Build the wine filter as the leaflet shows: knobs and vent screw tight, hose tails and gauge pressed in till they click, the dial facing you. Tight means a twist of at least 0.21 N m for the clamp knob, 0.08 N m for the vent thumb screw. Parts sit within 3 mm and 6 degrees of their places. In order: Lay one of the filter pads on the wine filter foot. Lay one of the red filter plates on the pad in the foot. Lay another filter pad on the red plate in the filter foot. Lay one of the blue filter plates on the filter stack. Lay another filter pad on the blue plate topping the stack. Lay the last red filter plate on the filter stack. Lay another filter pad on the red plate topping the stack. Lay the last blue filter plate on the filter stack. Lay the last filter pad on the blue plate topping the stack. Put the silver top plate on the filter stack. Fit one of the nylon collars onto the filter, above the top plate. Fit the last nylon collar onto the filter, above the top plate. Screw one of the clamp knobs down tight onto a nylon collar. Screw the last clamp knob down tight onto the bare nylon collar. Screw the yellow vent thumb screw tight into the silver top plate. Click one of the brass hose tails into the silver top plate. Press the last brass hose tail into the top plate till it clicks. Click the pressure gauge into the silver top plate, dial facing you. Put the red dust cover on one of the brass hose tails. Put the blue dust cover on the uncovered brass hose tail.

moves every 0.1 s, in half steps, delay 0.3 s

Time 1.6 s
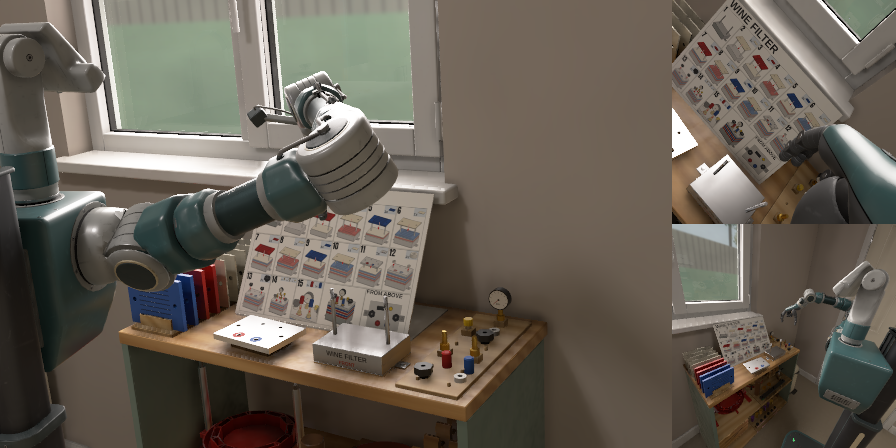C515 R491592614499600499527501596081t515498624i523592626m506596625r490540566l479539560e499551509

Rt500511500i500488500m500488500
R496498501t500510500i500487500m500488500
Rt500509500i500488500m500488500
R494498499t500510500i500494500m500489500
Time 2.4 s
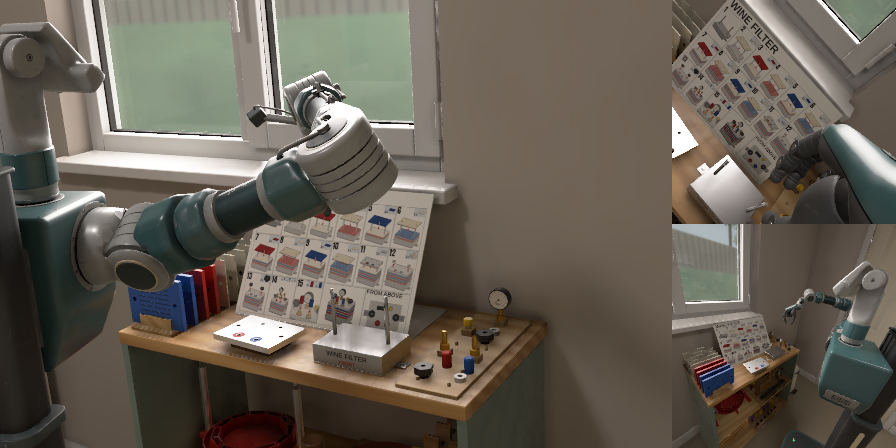C515 R491592614499600499527501596024t515526625i524564626m506565626r490540566l479539560e499551509

R497490499t500501500i499500500m500499500r500501500l501500500e502494499
R497484499i500501500m500501500e501488497
R496486501i501502501r500500501l500500501e499486498
Re500496500
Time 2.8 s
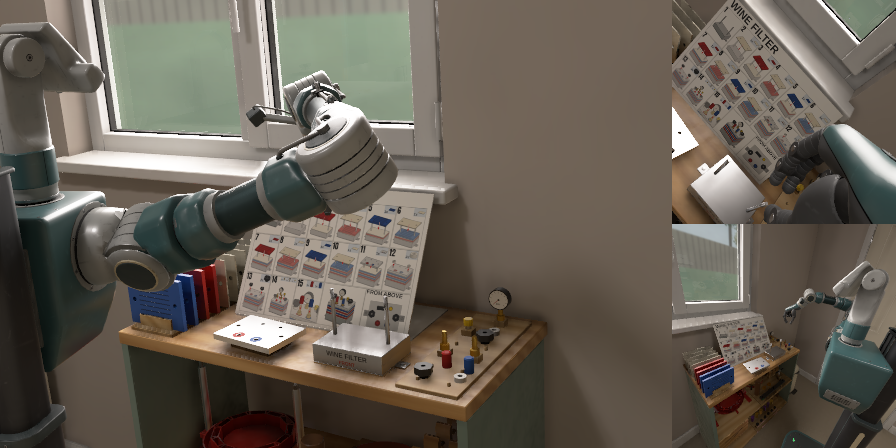C515 R491591614499600499527501596014t515532624i524561625m506561625r490540566l478539559e499551509

R497498499
hold
hold
hold
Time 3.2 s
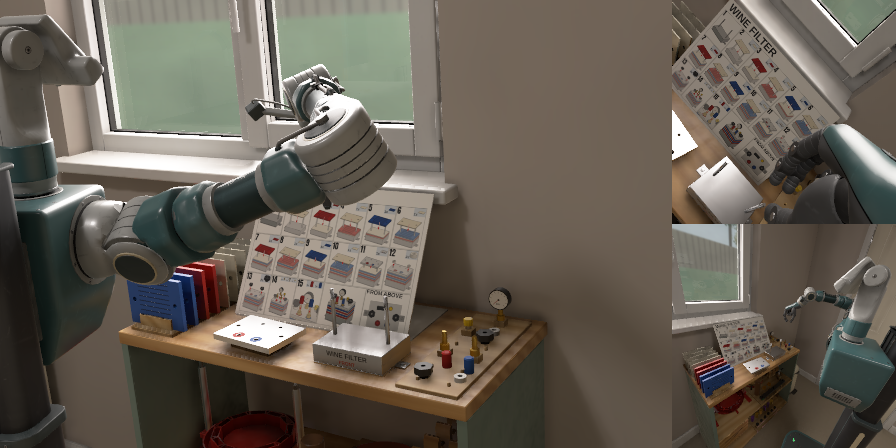C515 R491589614499600499527501596016t515531624i524562625m506562625r490540566l479539560e499548509

B500502498
B501508491
B503517479
B506528465
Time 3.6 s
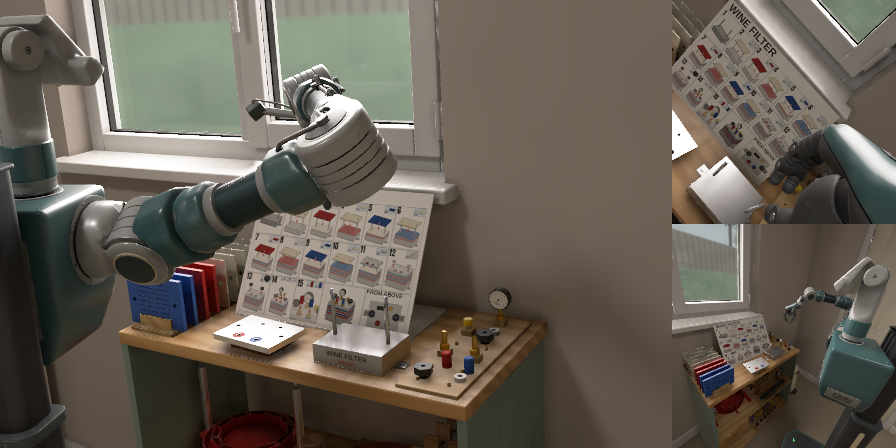C515 R491589614499600499527501596016t515531624i524562626m506562625r490540566l479539560e499548509

B508538453
B509547443
B511553436
B513558429
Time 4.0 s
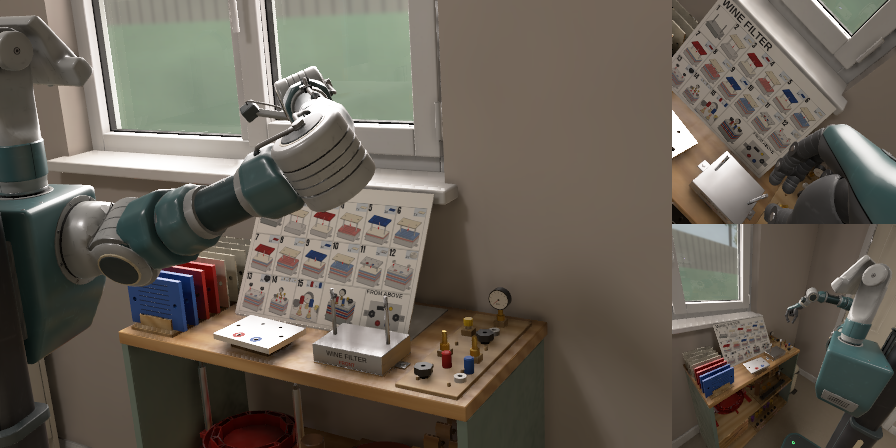C515 R489589609499600499534501594016t515531624i524562626m506562625r490540566l479539560e491548506

B514561425
B515562423
B515562423
B514560425
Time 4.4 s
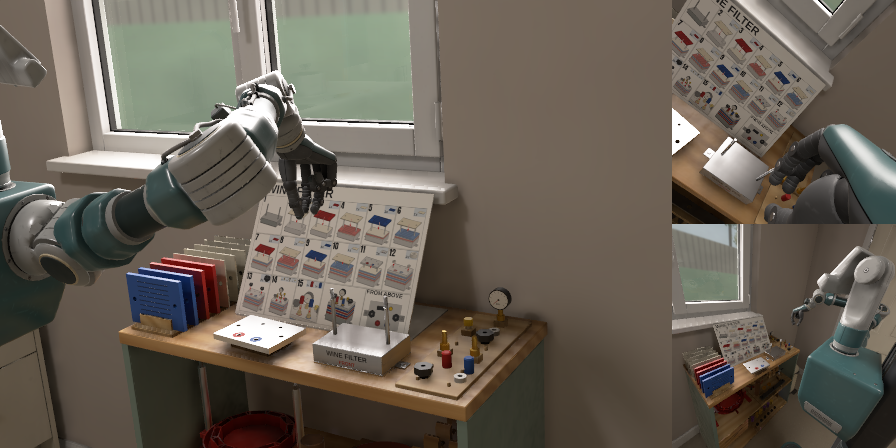C515 R479589599499600499552501586016t515531624i524562626m506562625r490540566l479539560e464548498

B513557429
B511551436
B509545445
B507536455
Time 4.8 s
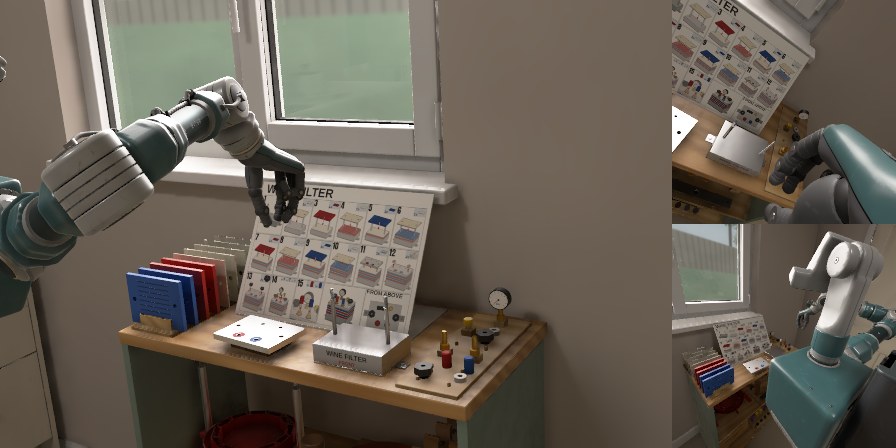C515 R467589590499600500570501572016t515531624i524562626m506562625r490540566l479539560e429548495

B505527466
B503517479
hold
hold
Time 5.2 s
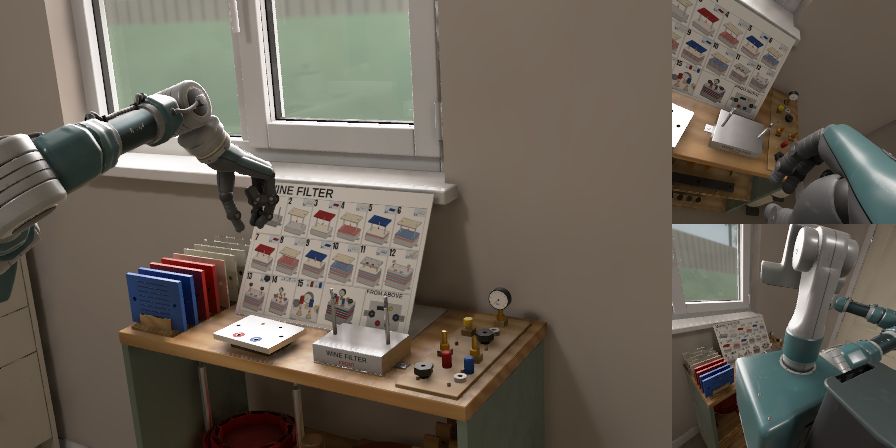C515 R458589586499600500580501560016t515531624i524562626m506562625r490540566l479539560e403549498

hold
R497498502
hold
hold
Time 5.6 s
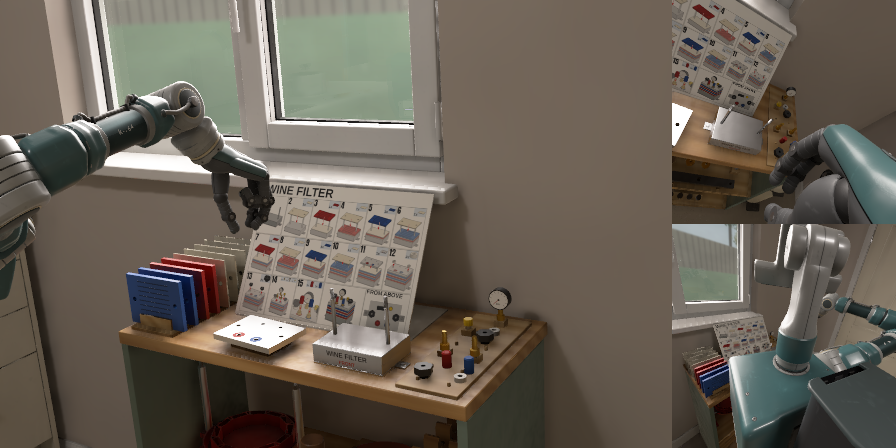C515 R457589585499600500581501558016t515531624i524562626m506562625r490540566l479539560e398549499

hold
hold
hold
R499500503
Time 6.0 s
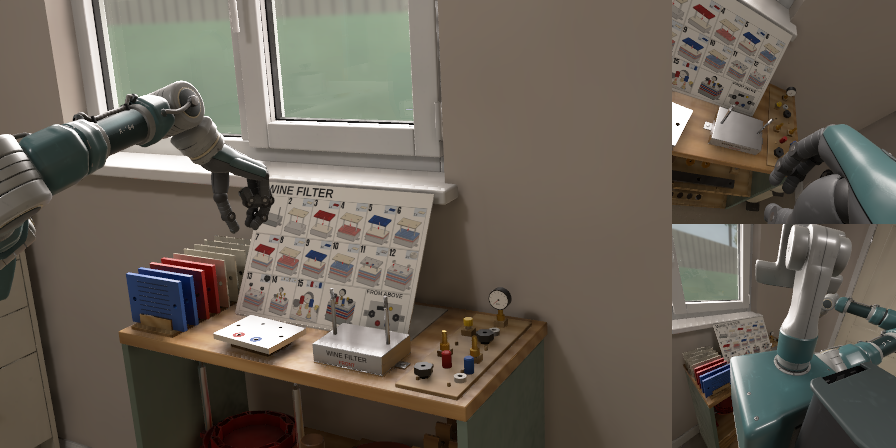C515 R457589585499600500581501558016t515531624i524562626m506562625r490540566l479539560e398548499

R502502503503502501500
R505506504506502501500e508522495
R511512505509504503500e514534493
R514518507511504505500e520540494
R519522511513506506500e524546496
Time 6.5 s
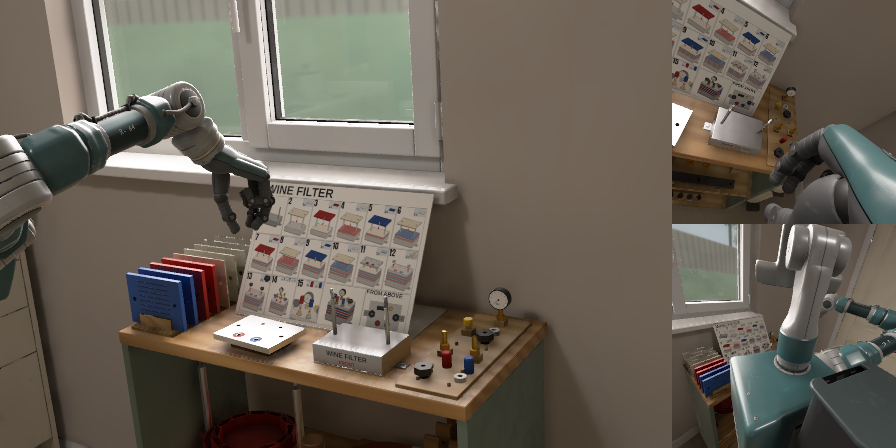C515 R457589585498600500582501558016t515531624i524562626m506562625r490540566l479539560e398549499

R521526517516506506500e528554499
R525532524518506510500e534562501
R525536531519506511500e542570509
R525542541519506511500e543570515
